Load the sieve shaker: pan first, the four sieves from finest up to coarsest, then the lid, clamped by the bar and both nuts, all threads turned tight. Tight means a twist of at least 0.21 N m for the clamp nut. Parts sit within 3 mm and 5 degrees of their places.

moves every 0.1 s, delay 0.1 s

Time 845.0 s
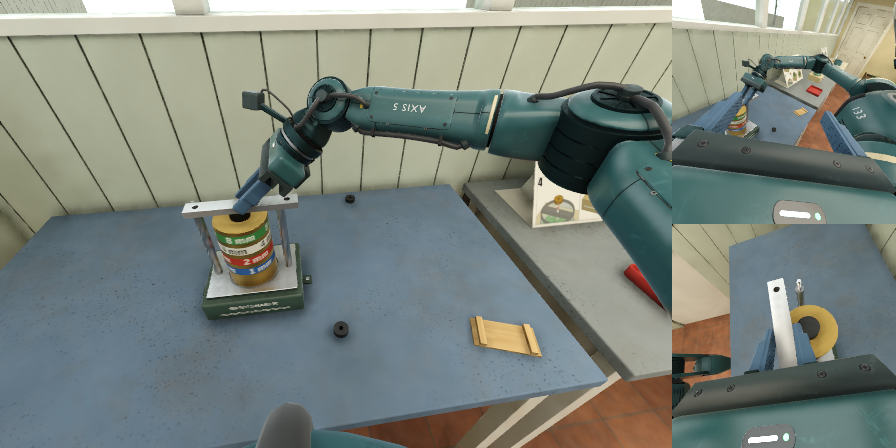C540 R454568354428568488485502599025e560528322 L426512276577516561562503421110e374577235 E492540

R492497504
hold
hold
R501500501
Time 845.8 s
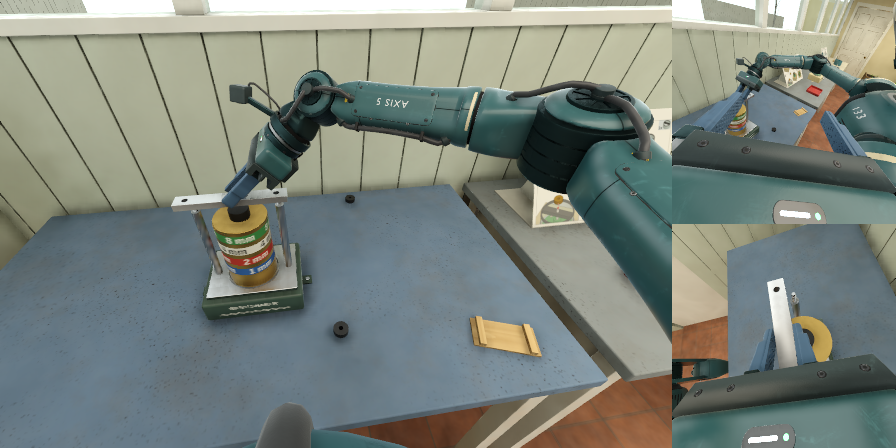C540 R453568355428568488485501599025e556529322 L426512276577516561562503421110e374577235 E492540

R498501514501500500500
R498501513
R499499508
R500500503
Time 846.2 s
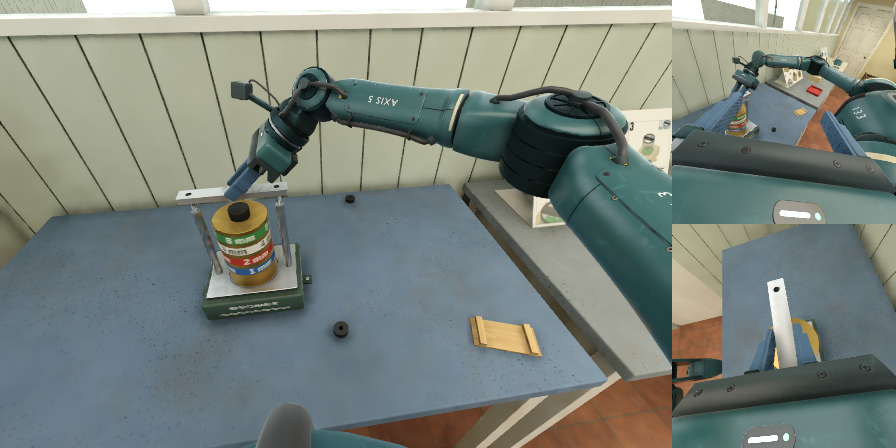C540 R452569360428568488485501599025e553530322 L426512276577516561562503421110e374577235 E492540

R500502501
R500504500
R500504500
R500505500
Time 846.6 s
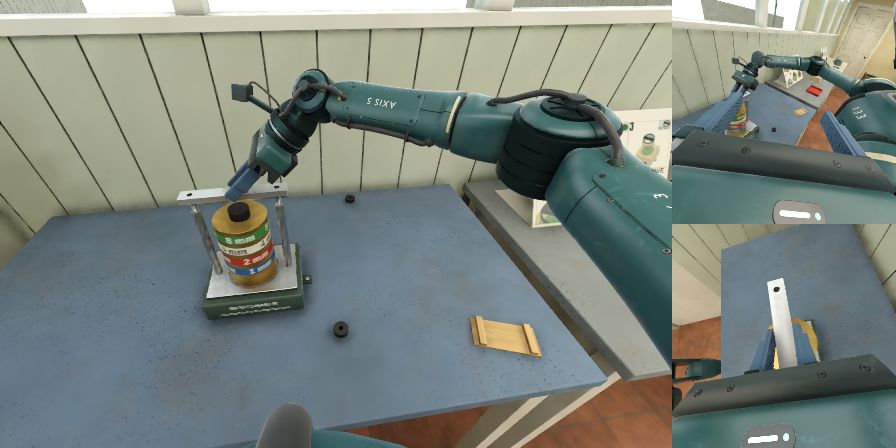C540 R452570361428568488485501599025e552531322 L426512276577516561562503421110e374577235 E492540

R500507500
R501510500
R500511500
R500508500
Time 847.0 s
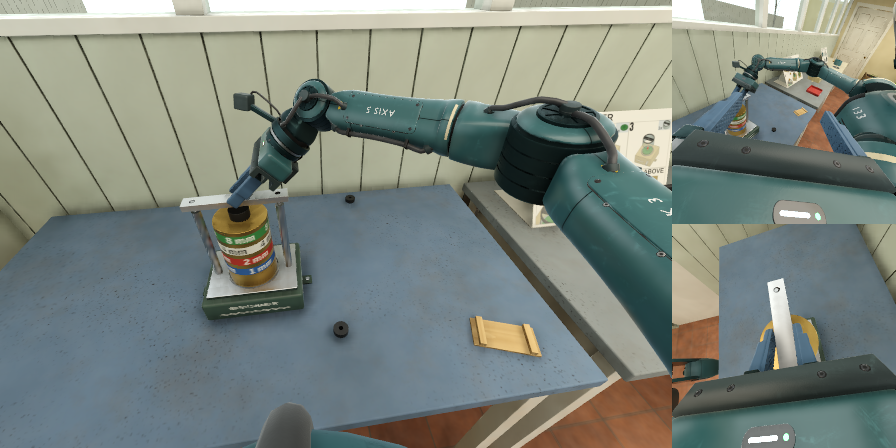C540 R452574361428568488485501599025e553533322 L426512276577516561562503421110e374577235 E492540

R500504500
hold
hold
R500500500500500499515
hold
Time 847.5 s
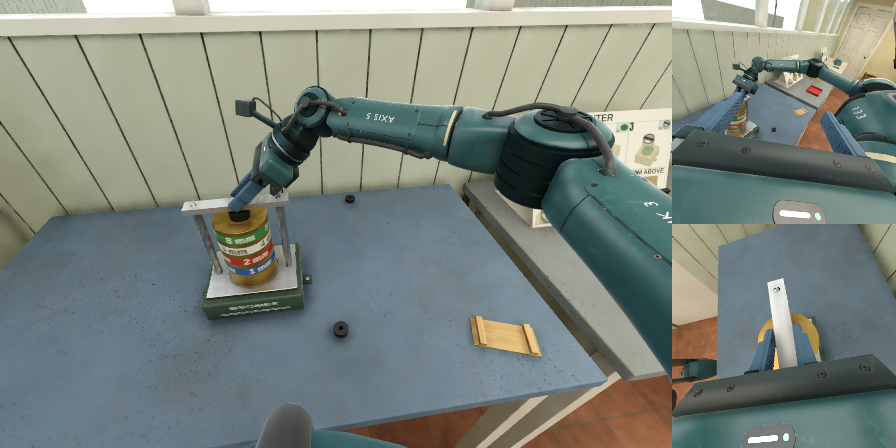C540 R452575361428568488485501599028e553534323 L426512276577516561562503421110e374577235 E492540

R500501500500500500500
hold
R500500500
hold
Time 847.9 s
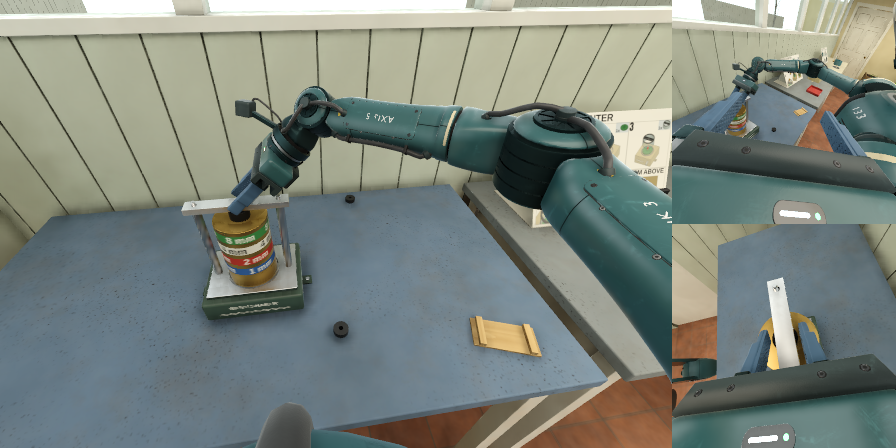C540 R452575361428568488485501599040e553534323 L426512276577516561562503421110e374577235 E492540

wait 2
R504496501
R509492501
R513488502
R514486502
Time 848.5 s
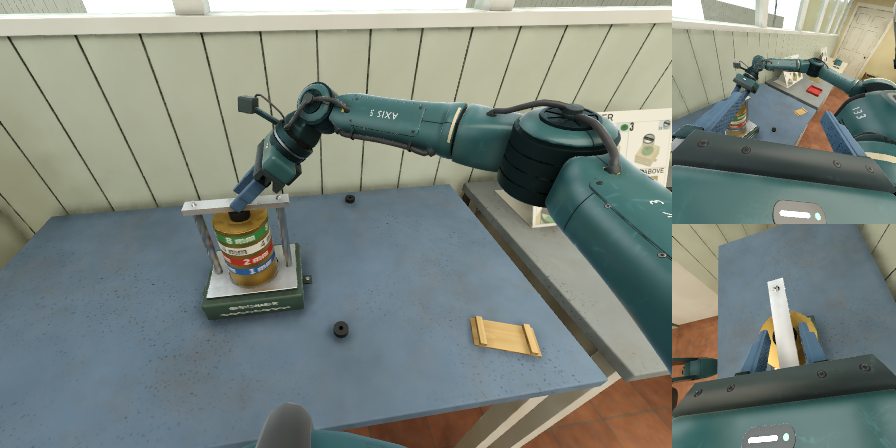C540 R455573361428568488485501599040e556532322 L426512276577516561562503421110e374577235 E492540

R509484502
R504483501
R500485500
R500488500
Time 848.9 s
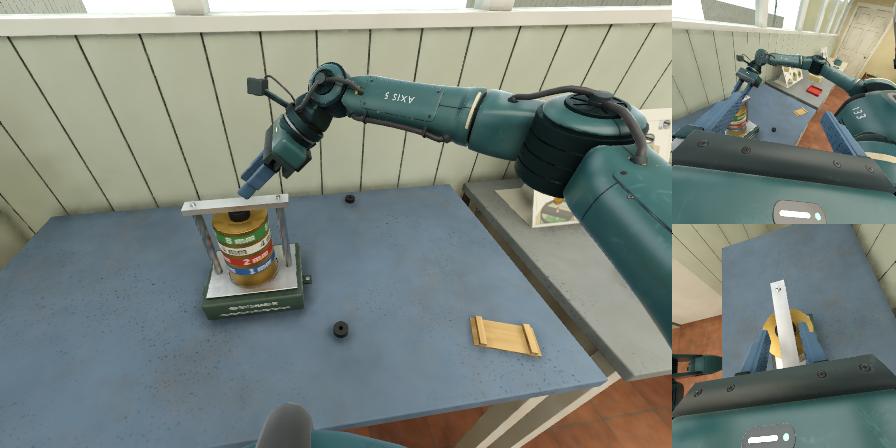C540 R458565362428568489485501599040e557529322 L426512276577516561562503421110e374577235 E492540

R499493500
R500498500
hold
hold
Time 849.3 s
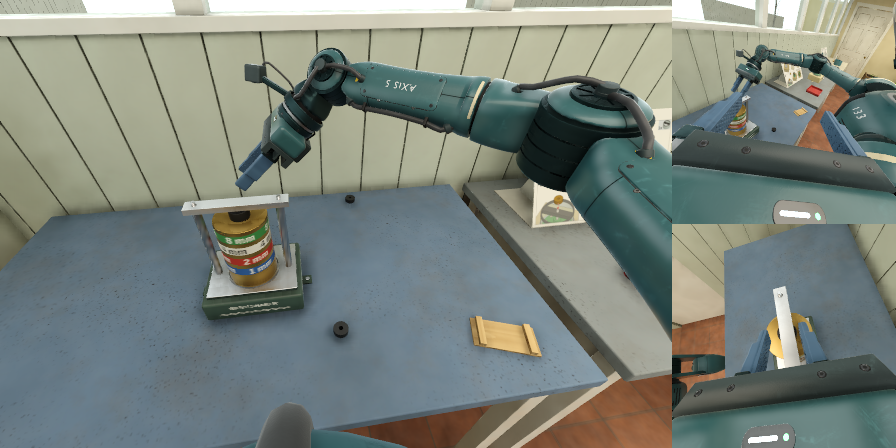C540 R458563362428568488485501599040e557528322 L426512276577516561562503421110e374577235 E492540

B501500500
B509503500
B522509500
B536515500
B545519500
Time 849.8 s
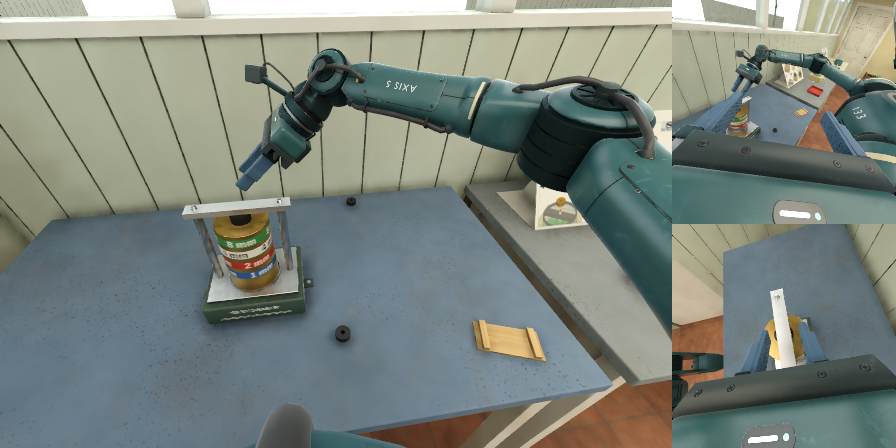C540 R458563362428568489485500599040e557528322 L426512276577516561562503421110e373577235 E492540

B548520500
B545519500
B535515500
B523509500
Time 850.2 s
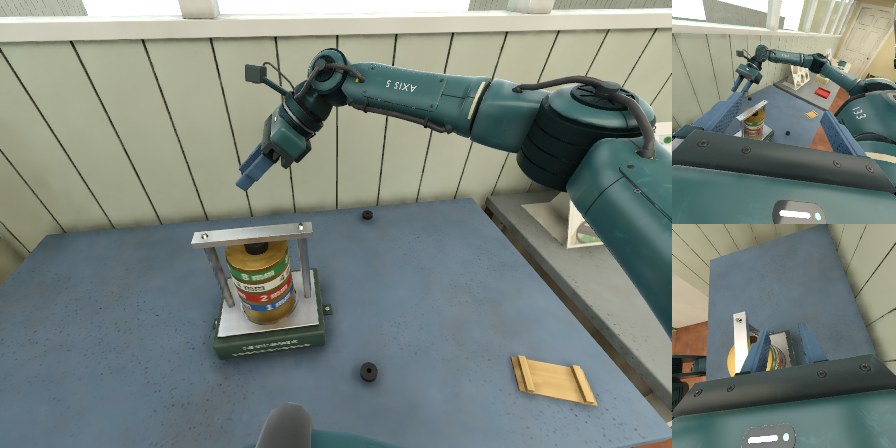C540 R458564361428568488485501599040e556528323 L426512276577516561562503421110e373577236 E492540

hold
hold
hold
hold
